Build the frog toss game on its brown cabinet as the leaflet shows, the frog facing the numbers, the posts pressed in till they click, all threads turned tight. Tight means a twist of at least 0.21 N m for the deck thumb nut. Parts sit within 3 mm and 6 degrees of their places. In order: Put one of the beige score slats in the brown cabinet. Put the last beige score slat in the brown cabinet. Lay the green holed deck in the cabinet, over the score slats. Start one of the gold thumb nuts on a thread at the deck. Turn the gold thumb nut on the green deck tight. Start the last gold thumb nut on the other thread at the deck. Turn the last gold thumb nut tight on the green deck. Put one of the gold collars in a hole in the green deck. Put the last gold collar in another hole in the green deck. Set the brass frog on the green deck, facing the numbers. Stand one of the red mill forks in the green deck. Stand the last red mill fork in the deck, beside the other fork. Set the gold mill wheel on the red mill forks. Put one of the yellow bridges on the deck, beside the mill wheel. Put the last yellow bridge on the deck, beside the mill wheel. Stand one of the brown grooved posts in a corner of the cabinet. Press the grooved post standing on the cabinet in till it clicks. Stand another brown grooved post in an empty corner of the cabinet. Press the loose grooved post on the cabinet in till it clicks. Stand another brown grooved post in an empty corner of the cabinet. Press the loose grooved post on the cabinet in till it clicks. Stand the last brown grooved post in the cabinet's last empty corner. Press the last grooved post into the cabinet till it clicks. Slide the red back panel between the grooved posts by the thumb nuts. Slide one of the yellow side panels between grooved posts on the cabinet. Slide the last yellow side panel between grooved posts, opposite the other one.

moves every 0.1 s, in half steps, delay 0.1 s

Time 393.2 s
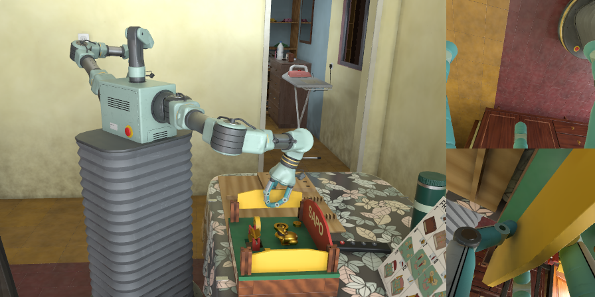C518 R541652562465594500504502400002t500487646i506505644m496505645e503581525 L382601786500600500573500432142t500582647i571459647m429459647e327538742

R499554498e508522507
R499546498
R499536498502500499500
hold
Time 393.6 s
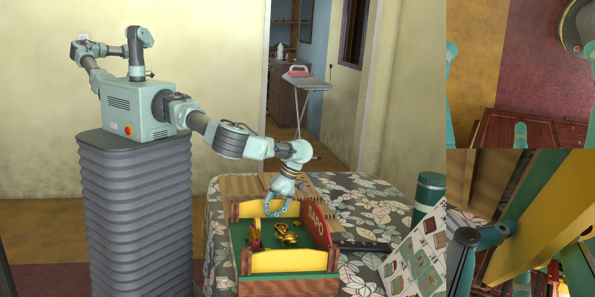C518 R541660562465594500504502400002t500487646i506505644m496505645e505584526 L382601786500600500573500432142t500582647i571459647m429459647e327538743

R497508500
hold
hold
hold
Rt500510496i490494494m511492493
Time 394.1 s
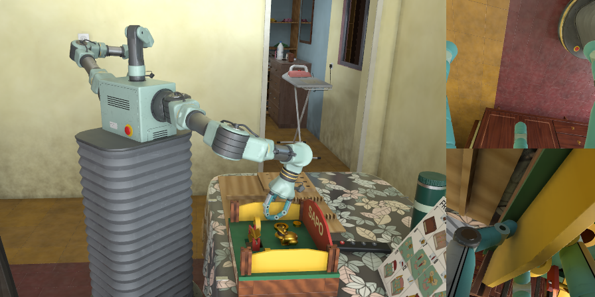C518 R541661562465594501504502400002t500487646i506505644m496505645e505584526 L382601786500600500573500432142t500582647i571459647m429459647e327538743

R497498500t500499500i499500500m501500500
Rt500498500i501501500m499501500
R497496500t500497500i502501500m498501500
R499494498t500497499i503501499m497501499
R499488498t500495500i505502500m492504500
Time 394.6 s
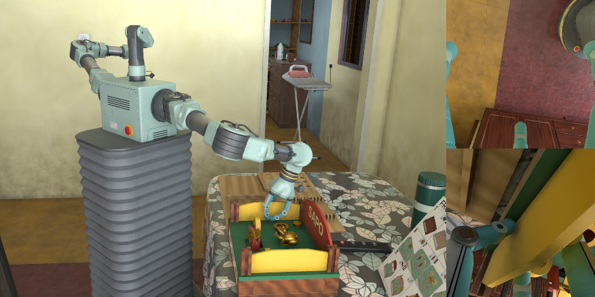C518 R541661562465594501504502400008t500484646i509506645m494507646e505584526 L382601786500600500573500432142t500582647i571459647m429459647e327538743

R499474498i506503501m490504500
R497454500t500498501i506502502m491503501
R497428500i504502502m495501501
R497408500i503501501e493476495
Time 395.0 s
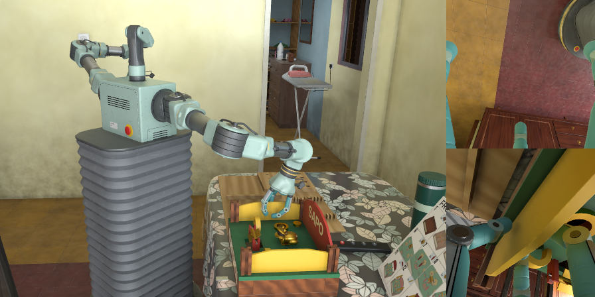C518 R541657562465594501504502400021t500480647i515509646m485510646e504583525 L382601786500600500573500432142t500582647i571459647m429459647e327538743

R497406500e492474493
R499416498e493478495
R497446500
R499470498
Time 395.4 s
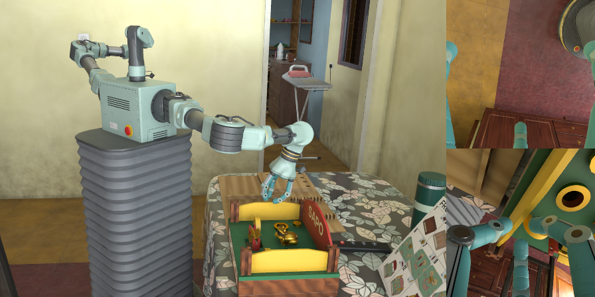C518 R541641562466594501504503400023t500480647i517510646m484510647e502578524 L382601786500600500573500432142t500582647i571459647m429459647e327538743

hold
hold
hold
R498480510t500496500i504502500m496502500
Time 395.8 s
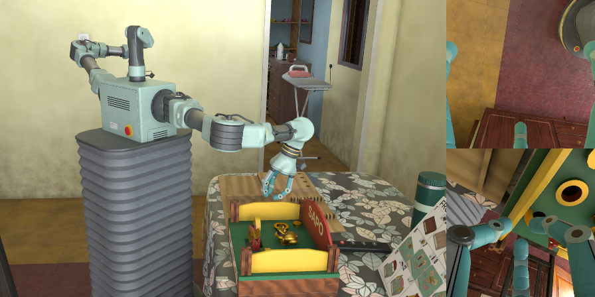C518 R541640562465594501504502400023t500480647i517510646m484510647e502578524 L382601786500600500573500432142t500582647i571459647m429459647e327538743

R499462524500500497500t500488500i511506500m489506500
R500440554499500493500t500480500i518510500m482510500
R503432583500500490500t500479500i519511500m481511500
R502428614499500486500e555504530
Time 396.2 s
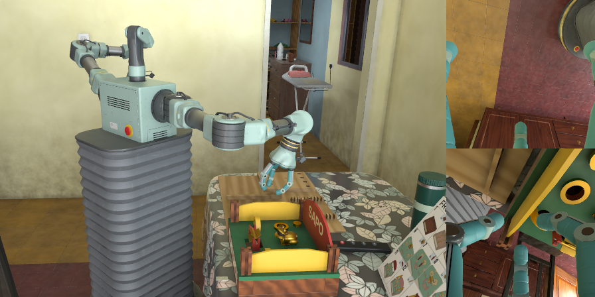C518 R541634567467595501504502400051t500466647i529516647m472517647e503577525 L382601786500600500573500432142t500582647i571459647m429459647e327538743

R503430634499500483500m492504500e570508546
R503436644501500482500e585508557
R504440648501500482500
R504444651501500482500
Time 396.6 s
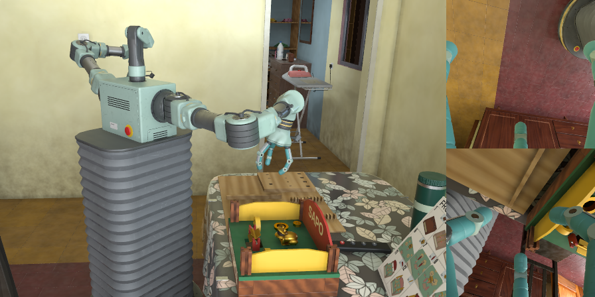C518 R542623589477597500505501400073t500456647i539522646m461522647e513577531 L382601786500600500573500432142t500582647i571459647m429459647e327538743

R502446652501500479500
R502450652501502479500
R502452652501502479500
R503458650501500482500e585468627
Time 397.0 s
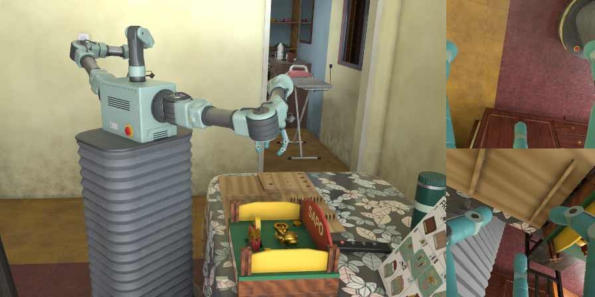C518 R543614617490599500504500400073t500455647i539522646m461522647e533575552 L382601786500600500573500432142t500582647i571459647m429459647e327538743

R502466640501500482500
R502482614500500484500
R501498584501500489500
R501504548
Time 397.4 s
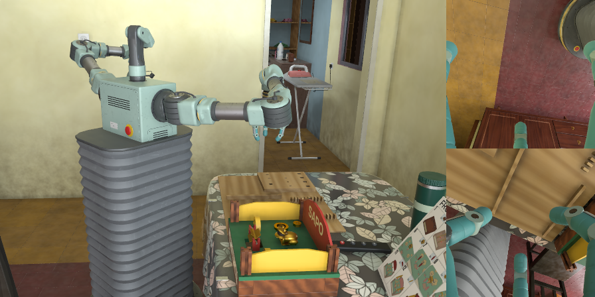C518 R544610637498600499504499400073t500455647i539522646m461522647e542570567 L382601786500600500573500432142t500582647i571459647m429459647e327538743

hold
R500500503502500499500
hold
hold
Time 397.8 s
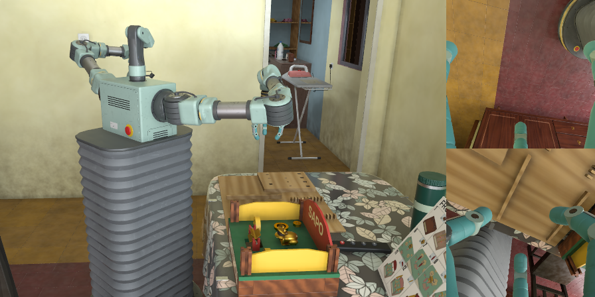C518 R544611641500600500504500400073t500455647i539522646m461522647e544570573 L382601786500600500573500432142t500582647i571459647m429459647e327538742

R499498498
hold
hold
hold
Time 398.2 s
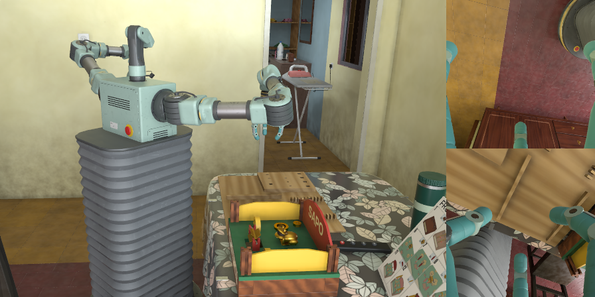C518 R544611641500600500504500400073t500455647i539522646m461522647e544570573 L382601786500600500573500432142t500582647i571459647m429459647e327538742

hold
hold
hold
hold
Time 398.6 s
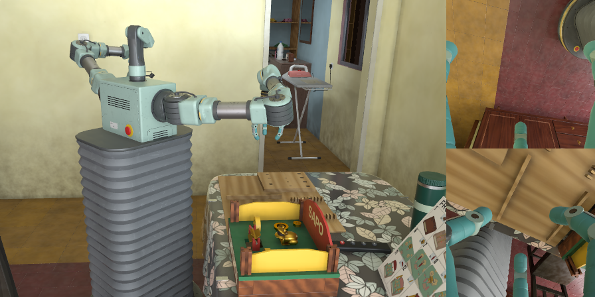C518 R544611641500600500504500400073t500455647i539522646m461522647e544570573 L382601786500600500573500432142t500582647i571459647m429459647e327538742

done
